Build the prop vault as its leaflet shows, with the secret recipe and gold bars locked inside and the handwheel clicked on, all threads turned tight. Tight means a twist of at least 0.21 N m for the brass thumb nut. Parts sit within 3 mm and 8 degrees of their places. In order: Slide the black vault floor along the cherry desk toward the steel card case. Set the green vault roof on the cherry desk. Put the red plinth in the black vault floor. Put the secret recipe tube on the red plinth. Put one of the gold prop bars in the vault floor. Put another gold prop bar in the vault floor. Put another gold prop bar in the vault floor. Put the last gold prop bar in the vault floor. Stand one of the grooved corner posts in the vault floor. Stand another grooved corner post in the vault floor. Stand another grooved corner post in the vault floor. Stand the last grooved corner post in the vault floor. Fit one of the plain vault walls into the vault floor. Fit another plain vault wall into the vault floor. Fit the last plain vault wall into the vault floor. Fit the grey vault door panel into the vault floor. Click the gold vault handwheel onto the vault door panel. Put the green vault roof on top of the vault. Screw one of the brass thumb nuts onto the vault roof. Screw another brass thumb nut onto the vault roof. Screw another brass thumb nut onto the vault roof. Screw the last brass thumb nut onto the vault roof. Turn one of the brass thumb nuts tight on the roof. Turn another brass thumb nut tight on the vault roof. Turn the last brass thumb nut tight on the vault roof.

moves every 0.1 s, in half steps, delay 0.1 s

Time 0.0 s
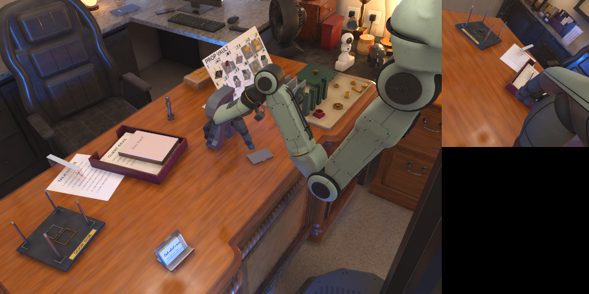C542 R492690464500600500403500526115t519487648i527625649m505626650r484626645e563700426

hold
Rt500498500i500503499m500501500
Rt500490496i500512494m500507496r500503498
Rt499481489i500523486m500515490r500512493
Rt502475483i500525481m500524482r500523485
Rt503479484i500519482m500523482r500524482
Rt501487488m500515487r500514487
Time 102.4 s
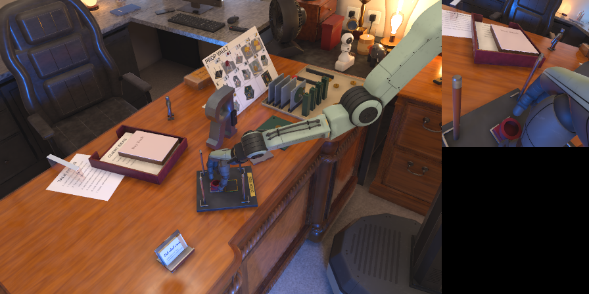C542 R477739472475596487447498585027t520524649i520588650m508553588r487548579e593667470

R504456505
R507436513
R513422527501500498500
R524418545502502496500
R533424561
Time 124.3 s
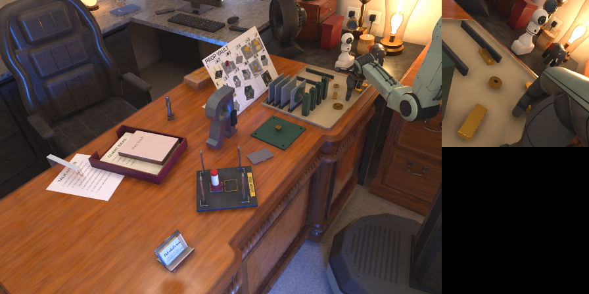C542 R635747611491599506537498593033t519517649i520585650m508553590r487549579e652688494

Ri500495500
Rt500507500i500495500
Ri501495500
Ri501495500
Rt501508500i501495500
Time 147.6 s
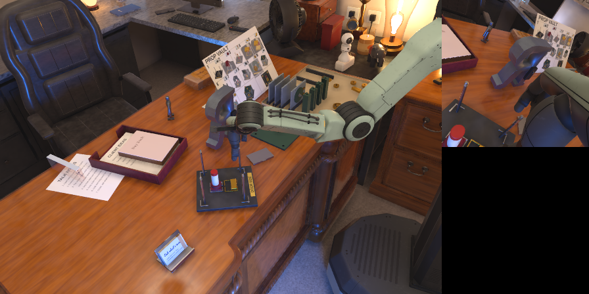C542 R495705479488599502494497600039t520516649i520596650m508552589r487548580e587677465

R522470598500492500500
R525478602500492500500
R524484604500492500500
R525490605503492499500
R525492605503492499500
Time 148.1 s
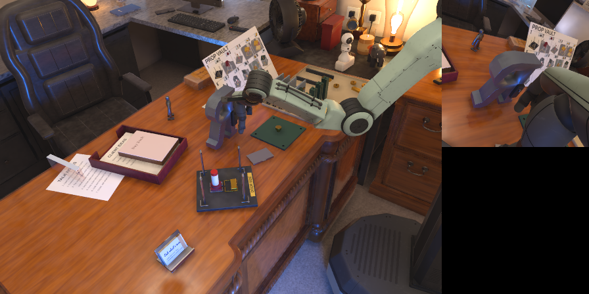C542 R502699506488599501486497599039t520516649i520596650m508552589r487549580e592682477

R523496596500494500500
R521498584500494500500
R515500560
R511498542502498501500
R509498539502498501500
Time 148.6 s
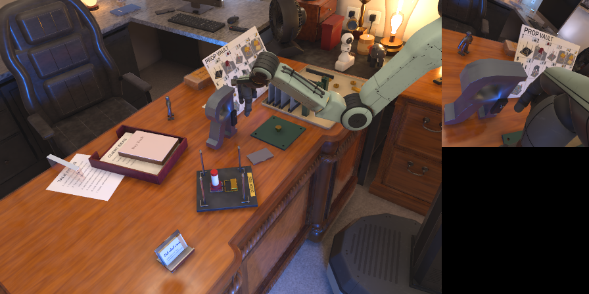C542 R507698528489599500480497598039t520516649i520597650m508552589r487549580e597686488

R513500548500496500500
R519502570500494500500
R528500588500494500500
R534498598500492500500
R539498601502492501500
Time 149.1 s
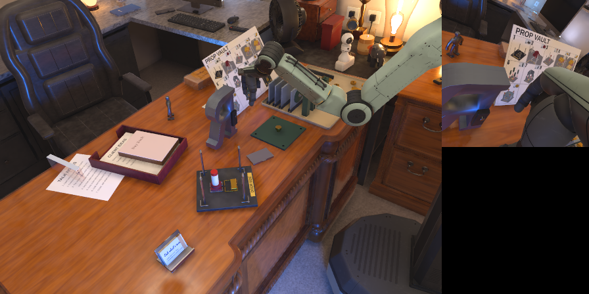C542 R513698546489599500476498597039t520516649i520597650m508552589r487549580e601687496

R544500596502492501500
R546500595502492501500
R551500596500492500500
R556500594500492500500
R560498591503492499500
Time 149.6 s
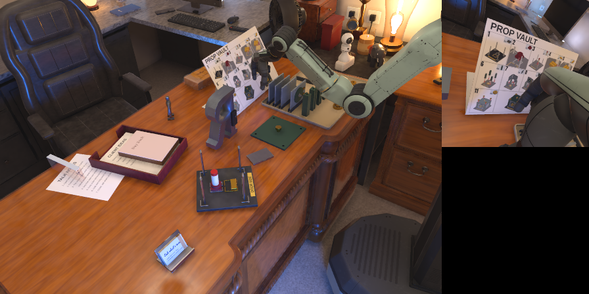C542 R526698572489599499467498595039t520516649i520597650m508552589r487549580e608688508

R563498589503492499500
R566498588500492500500
R568500584500492500500
R572500582502492501500
R576500578502492501500
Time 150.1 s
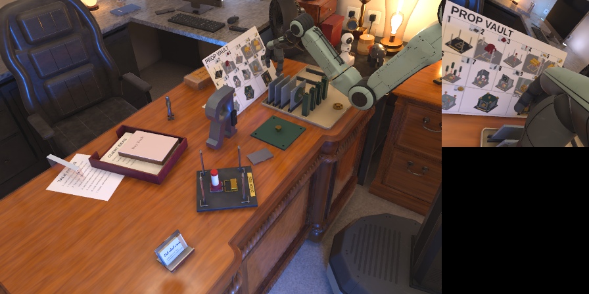C542 R544697596489599498460497591039t520516649i520597650m508552589r487549580e616689519

R579498572500492500500
R578498570500492500500
R573500562501494498500
R563500552501494498500
R545500535
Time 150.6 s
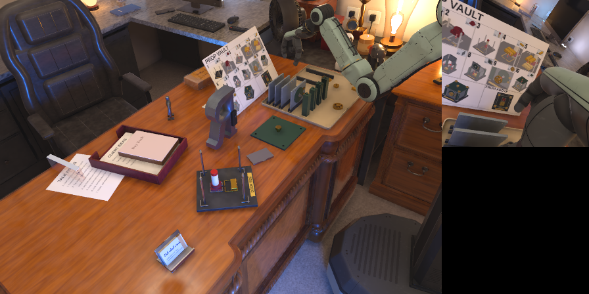C542 R564697614490599498453497588039t520516649i520597650m508552589r487549580e626688528

R532498524502498501500
R533500523500498500500
R543500530500496500500
R562504545500494500500
R576508557500494500500
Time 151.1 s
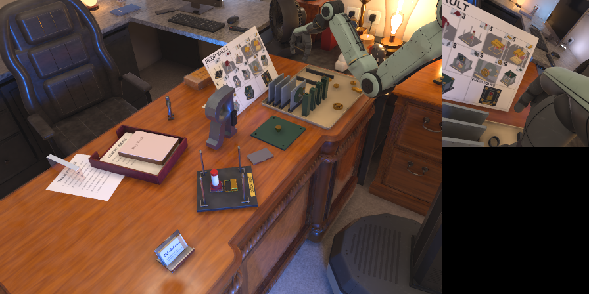C542 R577697623490599498449497586039t520516649i520597650m508552589r487549580e631687533

R585512562500494500500
R585516562500492500500
R583524561501492498500
R581532560503494499500
R579544556502494501500
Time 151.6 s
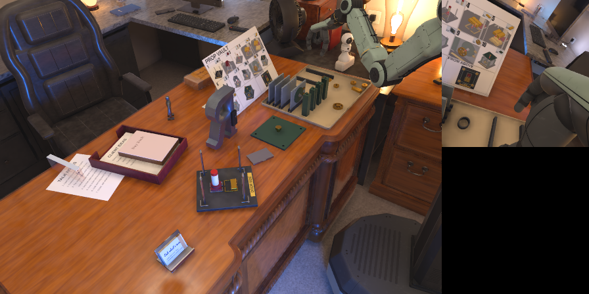C542 R600702640491599497443497582039t520516649i520597650m508552589r487549580e641683542

R576558552500494500500
R564572546501496498500
R549584536503496499500
R531584523
R518578512
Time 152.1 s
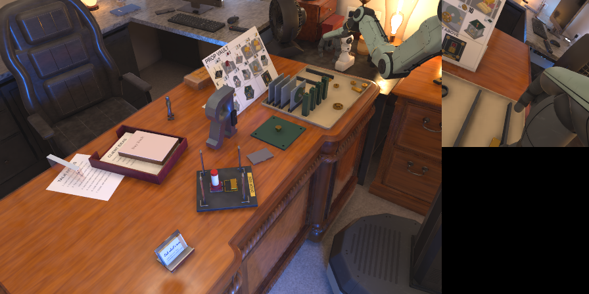C542 R617721652490599496439497579039t520516649i520597650m508552589r487549580e650679548

R507558504
R502540501
R498530499
R498528499
R498516499500500500500
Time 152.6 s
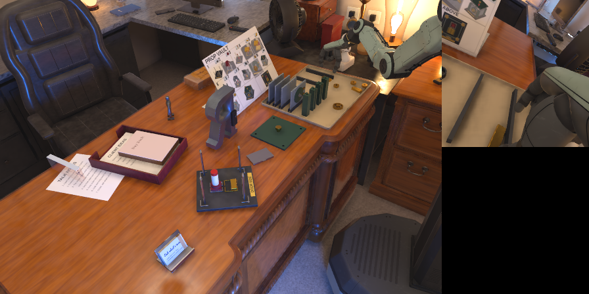C542 R619734653491599497439497579039t520516649i520597650m508552589r487549580e652679548

hold
hold
hold
R497516496
R497532496
R499542497
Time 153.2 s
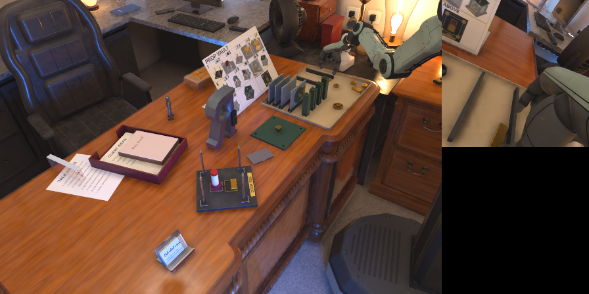C542 R619737653490599497439497579039t520516649i520597650m508552589r487549580e651679548

R500544500
R501538498
R501526498
R502512501
hold
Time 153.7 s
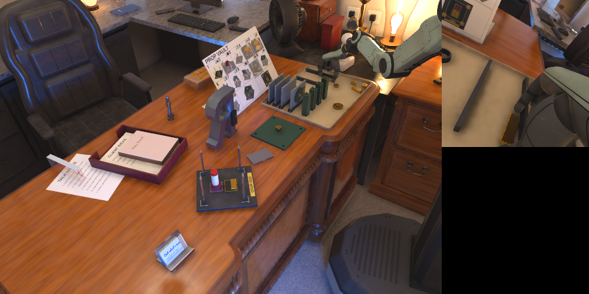C542 R619747653490599496439497579039t520516649i520597650m508552589r487549580e651678549

Rt499500500
Rt499502500i500498500
Rt499505500i500495500
hold
Ri500495500
Rt499505500i500495500
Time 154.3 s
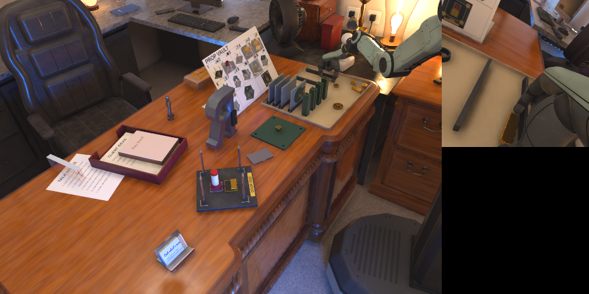C542 R619747653491600496439497579036t521517649i520593650m508552589r487549580e651678549

Ri500494500
Ri500494500
Rt499506500i500499500
hold
R498506499
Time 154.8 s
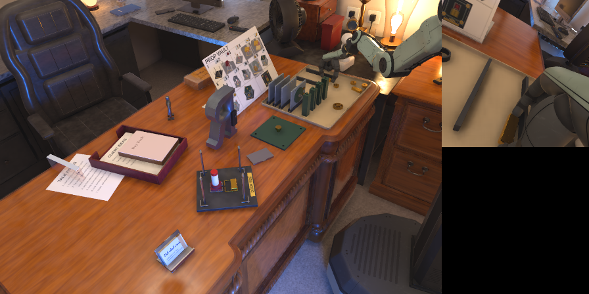C542 R619747653491600496439498579033t521517649i520587650m508552589r487549580e651678549

Rt499507499
hold
hold
Rt499506500
hold
hold
Rt499507500
hold
Rt499508499
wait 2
Rt499505499i500496499
Rt500509499i501492499m500500498r500500498
Rt500513498i501489498m500500496r500500496
hold
Rm500500496r500500496
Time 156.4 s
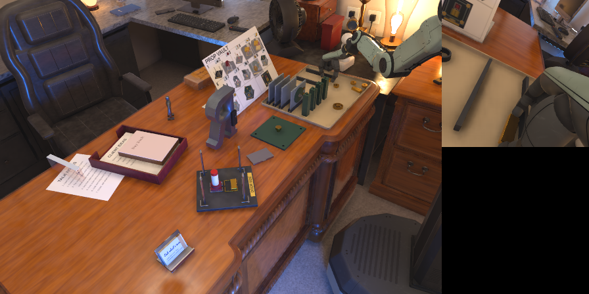C542 R619747653491600496439498579029t520520649i520585650m508552587r487549578e651678549

Rm500500496r500500497
Rm500500496r500500497
Rm500500496r500501497
R499502502
R499490502m500500496r500501497
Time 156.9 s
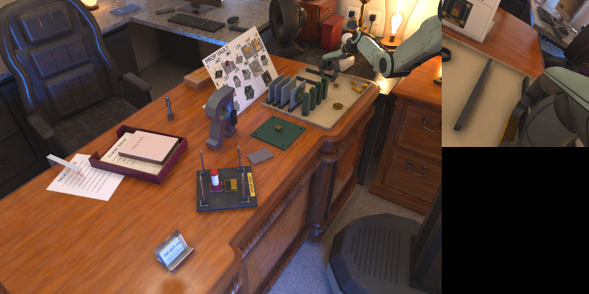C542 R619747652491600496439498579029t520520649i520585650m508552581r487549573e651678549

R499472502
R500452500t501513498m500501497r500501497
R501436498
R501418498
R498402499i501490498m500501499r500501499
